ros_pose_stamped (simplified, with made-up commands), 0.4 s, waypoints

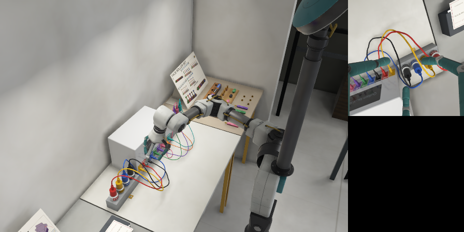R 586 10 1166, 25 6 -97, 80 56 24, 71, tips 0 -42 199, 36 21 200, -36 21 199. Base. Camera -35 992 2341, 35 -70 -62, -90 -45 0
pose: {position: {x: 0.5863, y: 0.0096, z: 1.1659}, orientation: {x: 0.463, y: 0.877, z: 0.086, w: 0.095}}
gripper: {position: 0.0712}
thumb: {thumb_x: 0.0000, thumb_y: -0.0422, thumb_z: 0.1994}
index: {index_x: 0.0361, index_y: 0.0210, index_z: 0.1998}
middle: {middle_x: -0.0364, middle_y: 0.0211, middle_z: 0.1994}
base: {forward: 0.0000, left: 0.0000, turn_left: 0.000}

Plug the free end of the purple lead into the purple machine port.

pose: {position: {x: 0.5768, y: 0.0086, z: 1.1659}, orientation: {x: 0.457, y: 0.879, z: 0.090, w: 0.097}}
gripper: {position: 0.0718}
thumb: {thumb_x: 0.0000, thumb_y: -0.0428, thumb_z: 0.1994}
index: {index_x: 0.0365, index_y: 0.0211, index_z: 0.1999}
middle: {middle_x: -0.0367, middle_y: 0.0213, middle_z: 0.1994}
